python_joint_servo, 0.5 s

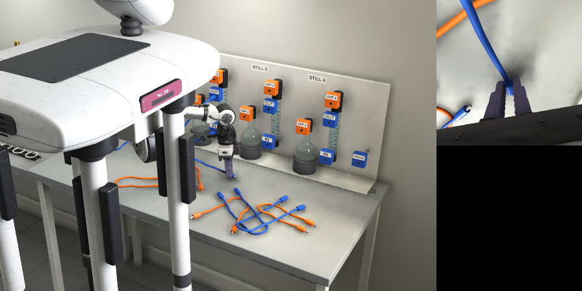R joints -61 84 102 107 -83 -76 22, 713 41 23, 2 -8 -100, 94 35 -1, 14. Torso joints 678. Base. Camera -819 -816 999, 77 46 -44, 51 -86 1
arm.servo_j([-1.067, 1.461, 1.781, 1.867, -1.445, -1.327, 0.392])
arm.gripper.move(0.014)
torso.move(0.678)
base.move(0.000, 0.000, 0.000)

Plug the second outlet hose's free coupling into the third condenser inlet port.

arm.servo_j([-1.089, 1.481, 1.690, 1.935, -1.461, -1.317, 0.086])
arm.gripper.move(0.000)
